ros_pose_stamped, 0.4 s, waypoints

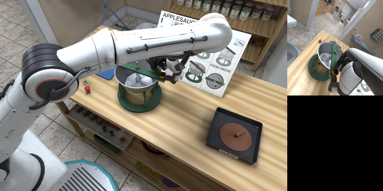R 656 -192 181, 1 3 -100, 10 99 3, 15, tips 24 41 154, 25 93 156, 9 62 105, -14 57 94, -30 55 85. Base. Camera 212 -464 729, 46 40 -79, 62 -79 -3
pose: {position: {x: 0.6563, y: -0.1918, z: 0.1814}, orientation: {x: 0.049, y: 0.999, z: 0.016, w: 0.006}}
gripper: {position: 0.0149}
thumb: {thumb_x: 0.0242, thumb_y: 0.0409, thumb_z: 0.1543}
index: {index_x: 0.0246, index_y: 0.0926, index_z: 0.1561}
middle: {middle_x: 0.0088, middle_y: 0.0616, middle_z: 0.1050}
ring: {ring_x: -0.0140, ring_y: 0.0570, ring_z: 0.0937}
little: {little_x: -0.0300, little_y: 0.0553, little_z: 0.0847}
base: {forward: 0.0000, left: 0.0000, turn_left: 0.000}

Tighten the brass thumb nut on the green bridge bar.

pose: {position: {x: 0.6562, y: -0.1901, z: 0.1792}, orientation: {x: -0.016, y: 1.000, z: 0.018, w: -0.005}}
thumb: {thumb_x: 0.0243, thumb_y: 0.0406, thumb_z: 0.1549}
index: {index_x: 0.0246, index_y: 0.0924, index_z: 0.1561}
middle: {middle_x: 0.0088, middle_y: 0.0617, middle_z: 0.1052}
ring: {ring_x: -0.0142, ring_y: 0.0571, ring_z: 0.0935}
little: {little_x: -0.0296, little_y: 0.0553, little_z: 0.0846}
base: {forward: -0.0001, left: 0.0001, turn_left: 0.000}
